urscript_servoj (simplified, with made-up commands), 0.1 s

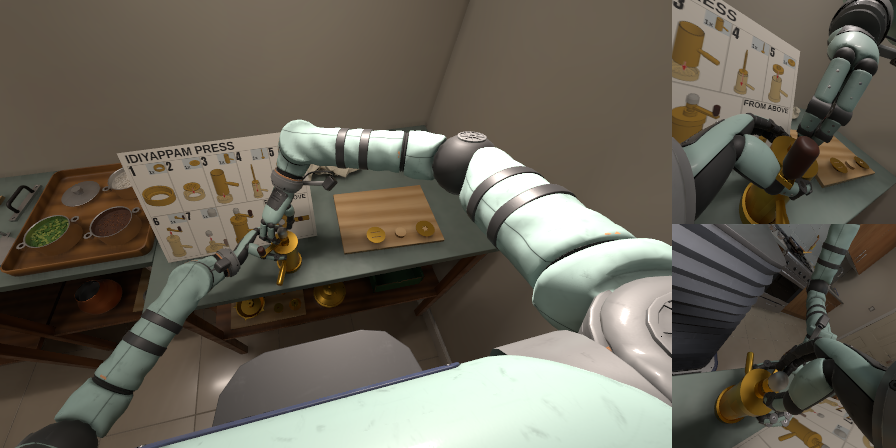R joints 71 25 -73 75 134 -82 -51, 409 34 166, 0 0 -100, -62 78 1, 31, tips 13 17 104, 20 61 105, 6 61 105. L joints 10 28 -32 97 93 -32 25, 411 42 113, -11 -93 -34, -99 11 0, 57, tips 13 -4 105, 20 -74 105, 5 -71 105. Torso joints 362. Base. Head -13 54. Camera 78 -15 661, 55 -13 -83, -22 -98 1
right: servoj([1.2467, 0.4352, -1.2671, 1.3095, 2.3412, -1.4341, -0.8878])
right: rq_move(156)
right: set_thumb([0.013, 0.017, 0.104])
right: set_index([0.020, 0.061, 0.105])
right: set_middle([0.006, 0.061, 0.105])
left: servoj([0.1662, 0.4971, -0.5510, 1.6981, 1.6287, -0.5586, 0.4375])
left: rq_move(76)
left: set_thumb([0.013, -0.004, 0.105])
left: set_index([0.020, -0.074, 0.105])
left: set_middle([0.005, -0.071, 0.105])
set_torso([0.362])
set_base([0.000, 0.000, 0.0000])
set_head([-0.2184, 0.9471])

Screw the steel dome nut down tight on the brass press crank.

right: servoj([1.3146, 0.2654, -1.2720, 1.0407, 2.5603, -1.8560, -1.1716])
left: servoj([0.1642, 0.4952, -0.5525, 1.6994, 1.6258, -0.5573, 0.4364])
left: rq_move(123)
left: set_thumb([0.014, -0.019, 0.104])
left: set_index([0.018, -0.063, 0.105])
left: set_middle([0.006, -0.064, 0.104])
set_base([0.000, 0.000, -0.0003])
